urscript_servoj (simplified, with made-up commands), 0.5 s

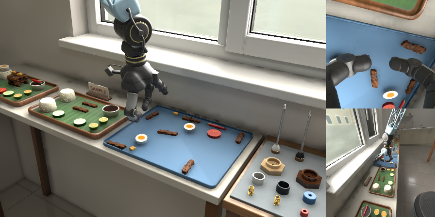R joints 17 49 -4 103 16 21 -39, 717 -230 857, 14 0 -99, 99 9 14, 27, tips 0 -26 158, 30 124 157, 0 24 160, -30 124 157. Torso joints 585. Camera -68 -688 1336, 80 39 -45, 45 -89 2
servoj([0.2997, 0.8588, -0.0718, 1.7984, 0.2792, 0.3633, -0.6860])
rq_move(210)
set_thumb([0.000, -0.026, 0.158])
set_index([0.030, 0.124, 0.157])
set_middle([0.000, 0.024, 0.160])
set_ring([-0.030, 0.124, 0.157])
set_torso([0.585])

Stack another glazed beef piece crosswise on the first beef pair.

servoj([0.2975, 0.9227, -0.1567, 1.7386, 0.1953, 0.3032, -0.7159])
set_thumb([0.000, -0.027, 0.158])
set_index([0.030, 0.124, 0.158])
set_middle([0.000, 0.023, 0.160])
set_ring([-0.030, 0.124, 0.158])
